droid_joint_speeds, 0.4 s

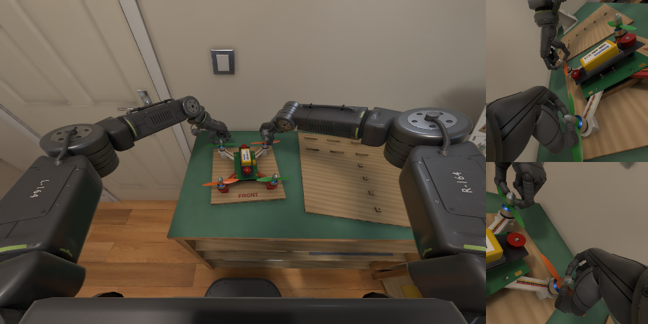R joints 92 28 -111 77 74 -41 39, 646 -98 91, -2 -1 -100, 92 38 -2, 10, tips 14 23 90, 17 55 92, 5 36 56, -8 34 51, -18 33 46. L joints 84 27 -96 60 116 -51 -47, 635 93 92, 0 1 -100, -36 93 1, 6, tips 15 -26 90, 15 -51 92, 6 -37 53, -8 -34 48, -18 -34 43. Torso joints 759. Base. Head 0 50. Camera 132 -1 565, 64 0 -77, 0 -100 0

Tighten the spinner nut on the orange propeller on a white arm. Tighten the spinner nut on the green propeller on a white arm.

[-0.40, -0.18, 0.76, -0.86, 1.30, -0.72, -2.97, 0.86, 0.000, 0.000, 0.000, -0.004, 0.004, -0.001, 0.000, 0.000, 0.013, 0.000, 0.000, 0.006, -0.003, 0.000, 0.004, 0.63, 0.00, -1.00, 0.76, -1.34, 0.74, 3.12, 0.84, 0.001, 0.009, 0.000, 0.001, -0.013, -0.002, 0.000, 0.000, 0.000, 0.000, 0.000, 0.000, 0.000, 0.000, 0.000, -0.007, 0.000, 0.000, 0.000, 0.00, 0.00]
